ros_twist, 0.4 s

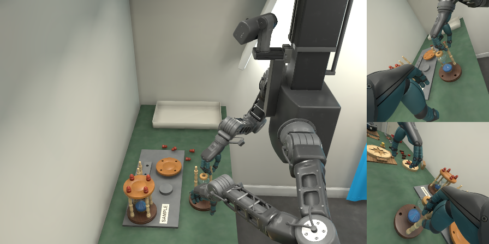R 323 -7 153, 1 4 -100, 84 54 3, 8, tips 14 34 124, 24 56 125, 6 57 125, -10 43 55. L 347 218 176, 0 -1 -100, -57 82 -1, 66, tips 15 -7 124, 21 -87 126, 4 -88 125, -12 -88 122. Base. Camera 373 1136 1184, 5 -83 -56, -100 -5 -1

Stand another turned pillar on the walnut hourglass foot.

right_twist: {linear: {x: 0.002, y: 0.000, z: -0.006}, angular: {x: 0.00, y: 0.00, z: 0.00}}
right_gripper: {position: 0.000}
right_thumb: {thumb_x: 0.000, thumb_y: 0.000, thumb_z: 0.000}
right_index: {index_x: 0.000, index_y: 0.000, index_z: 0.000}
right_middle: {middle_x: 0.000, middle_y: 0.000, middle_z: 0.000}
right_ring: {ring_x: 0.000, ring_y: 0.000, ring_z: 0.000}
left_twist: {linear: {x: 0.000, y: 0.000, z: 0.000}, angular: {x: 0.00, y: 0.00, z: 0.00}}
left_gripper: {position: 0.066}
left_thumb: {thumb_x: 0.000, thumb_y: 0.000, thumb_z: 0.000}
left_index: {index_x: 0.000, index_y: 0.000, index_z: 0.000}
left_middle: {middle_x: 0.000, middle_y: 0.000, middle_z: 0.000}
left_ring: {ring_x: 0.000, ring_y: 0.000, ring_z: 0.000}
cmd_vel: {linear: {x: 0.000, y: 0.000}, angular: {z: 0.000}}
